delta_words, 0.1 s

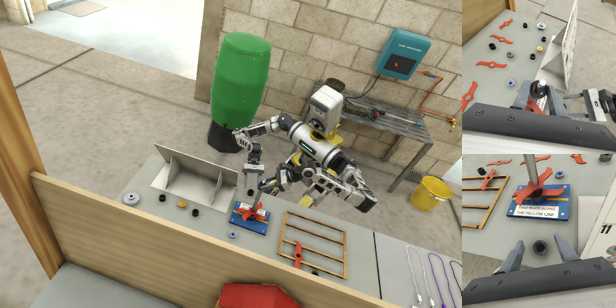R 315 1112 1004, 4 68 -73, -100 0 -6, 60. L 312 909 841, -73 68 8, 11 0 99, 33. Base. Camera 1169, 12 66 74, 98 -18 0

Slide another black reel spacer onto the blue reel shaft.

R right 0 L down 37 tipaway 0 close 10 B500500500
